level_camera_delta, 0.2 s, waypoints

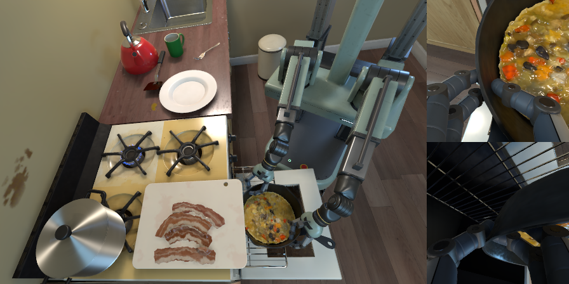R 32 960 332, -48 76 -44, 81 18 -56, 0, tips 0 -12 145, 12 13 146, -12 -2 142. L 167 962 136, -58 76 -28, -24 17 96, 0, tips 0 1 141, 12 -22 147, -12 -9 147. Camera 1623, -12 84 53, 99 15 0

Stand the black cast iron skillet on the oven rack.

R467552495499498501501t500529482i500479490m500487492 L458552509500502500500t500482488i500528489m500525485
